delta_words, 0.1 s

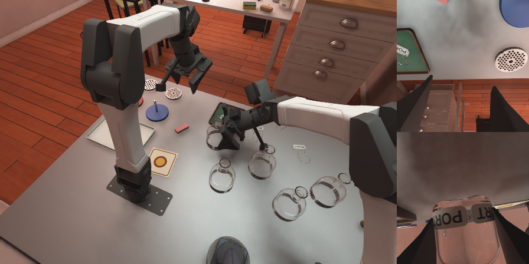R 82 578 421, -80 60 9, -12 -1 -99, 73. L -44 475 573, 21 94 26, -75 -1 66, 75. Camera 605, 0 79 61, 100 0 0

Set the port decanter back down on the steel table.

R left 2 away 2 tipaway 1 close 7 L right 0 tipaway 0
